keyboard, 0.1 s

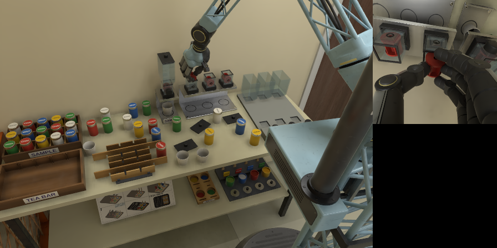R 36 734 1195, -14 93 34, -92 1 -40, 16, tips 0 -20 176, 30 7 177, 0 20 179, -30 10 179. Base. Camera 962, 1 66 75, 100 -1 0

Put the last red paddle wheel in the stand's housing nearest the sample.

> x1 thumb 0 -2 0 middle 0 4 1
